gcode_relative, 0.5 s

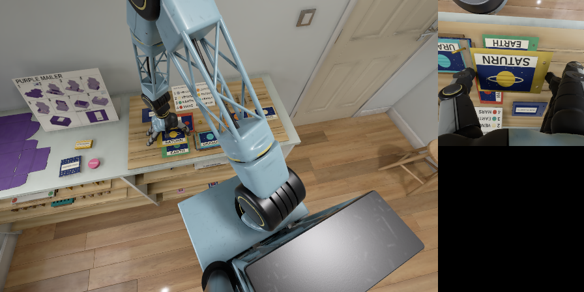R 576 165 114, 1 1 -100, 25 97 1, 148, tips 0 -87 176, 30 113 167, 0 84 178, -30 113 167. Camera -1 175 940, 44 -21 -87, -44 -90 0

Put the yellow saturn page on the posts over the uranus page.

G91 G1 X-20.9 Y-131.0 Z-1.5 A0.0 B0.0 C0.0 S133.0
